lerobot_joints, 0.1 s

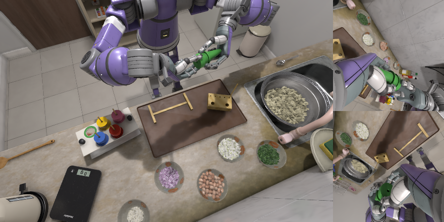R joints 99 38 -50 86 125 -91 141, 465 -29 400, -17 99 0, -11 -1 -99, 41, tips 16 18 125, 24 74 125, 5 74 125, -10 42 56. L joints 95 50 -52 128 -108 61 -25, 457 3 400, 20 -98 -6, -71 -18 68, 32, tips 17 -23 124, 25 -70 125, 7 -70 125, -10 -43 56. Torso joints 494. Base. Camera 814 -256 855, -42 13 -90, 34 94 -2
{"right_j1.pos": 99.5, "right_j2.pos": 37.9, "right_j3.pos": -50.3, "right_j4.pos": 86.3, "right_j5.pos": 125.0, "right_j6.pos": -90.9, "right_j7.pos": 141.4, "right_grip.pos": 43, "right_thumb_x.pos": 16.3, "right_thumb_y.pos": 17.9, "right_thumb_z.pos": 124.5, "right_index_x.pos": 23.6, "right_index_y.pos": 73.6, "right_index_z.pos": 125.3, "right_middle_x.pos": 5.1, "right_middle_y.pos": 74.4, "right_middle_z.pos": 124.8, "right_ring_x.pos": -9.8, "right_ring_y.pos": 42.3, "right_ring_z.pos": 55.9, "left_j1.pos": 95.3, "left_j2.pos": 50.0, "left_j3.pos": -52.4, "left_j4.pos": 128.4, "left_j5.pos": -108.1, "left_j6.pos": 61.2, "left_j7.pos": -24.5, "left_grip.pos": 33, "left_thumb_x.pos": 17.1, "left_thumb_y.pos": -22.8, "left_thumb_z.pos": 123.8, "left_index_x.pos": 24.5, "left_index_y.pos": -69.7, "left_index_z.pos": 125.1, "left_middle_x.pos": 6.9, "left_middle_y.pos": -69.6, "left_middle_z.pos": 124.9, "left_ring_x.pos": -9.8, "left_ring_y.pos": -42.7, "left_ring_z.pos": 55.7, "t1.pos": 493.6, "forward.pos": 0.0, "left.pos": 0.0, "turn_left.pos": 0.0}

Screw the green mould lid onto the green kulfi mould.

{"right_j1.pos": 99.9, "right_j2.pos": 37.4, "right_j3.pos": -50.8, "right_j4.pos": 85.7, "right_j5.pos": 125.3, "right_j6.pos": -91.8, "right_j7.pos": 142.2, "right_grip.pos": 27, "right_thumb_x.pos": 17.3, "right_thumb_y.pos": 60.9, "right_thumb_z.pos": 107.5, "right_index_x.pos": 21.2, "right_index_y.pos": 51.8, "right_index_z.pos": 119.3, "right_middle_x.pos": 5.1, "right_middle_y.pos": 53.4, "right_middle_z.pos": 116.9, "right_ring_x.pos": -10.8, "right_ring_y.pos": 43.2, "right_ring_z.pos": 56.0, "left_j1.pos": 95.1, "left_j2.pos": 49.9, "left_j3.pos": -52.7, "left_j4.pos": 128.8, "left_j5.pos": -110.0, "left_j6.pos": 60.9, "left_j7.pos": -24.5, "left_grip.pos": 17, "left_thumb_x.pos": 20.7, "left_thumb_y.pos": -62.1, "left_thumb_z.pos": 107.6, "left_index_x.pos": 20.8, "left_index_y.pos": -46.2, "left_index_z.pos": 117.0, "left_middle_x.pos": 5.1, "left_middle_y.pos": -49.1, "left_middle_z.pos": 116.1, "left_ring_x.pos": -9.8, "left_ring_y.pos": -41.9, "left_ring_z.pos": 56.5, "t1.pos": 493.7, "forward.pos": 0.1, "left.pos": -0.3, "turn_left.pos": 0.0}
